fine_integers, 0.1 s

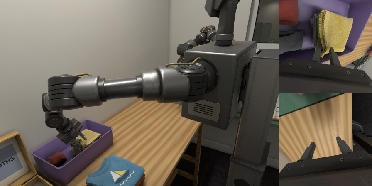R 380 -337 181, 4 0 -100, -100 -7 -4, 70. L 561 387 109, -2 -48 -88, -4 -88 48, 26. Base. Camera -161 784 662, 59 -71 -37, -78 -63 -4
38006,-33726,18139,-22802,21216,-372,7018,56114,38737,10926,26443,-672,-173,2589,0,0,0

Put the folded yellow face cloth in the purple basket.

38002,-33746,18133,-22800,21214,-368,7018,56152,38975,10733,26877,-664,-235,2289,0,0,0
